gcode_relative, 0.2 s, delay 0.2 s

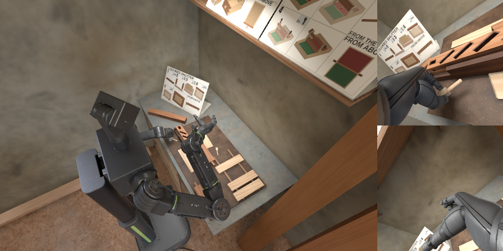R 457 41 510, 32 94 -7, 91 -33 -26, 81, tips 13 -10 103, 18 89 104, 3 90 105, -11 90 102, -24 88 86. L 337 312 72, 0 -1 -100, -81 -59 0, 3, tips 13 -28 104, 13 -50 106, 6 -38 53, -9 -36 47, -18 -35 43. Base. Camera 114 -533 1278, 25 57 -78, 88 -46 -5

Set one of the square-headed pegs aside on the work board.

T1 G91 G1 X0.0 Y-0.3 Z0.0
T2 G91 G1 X-1.4 Y-0.7 Z-9.0 A0.1 B0.0 C0.6 S0.0
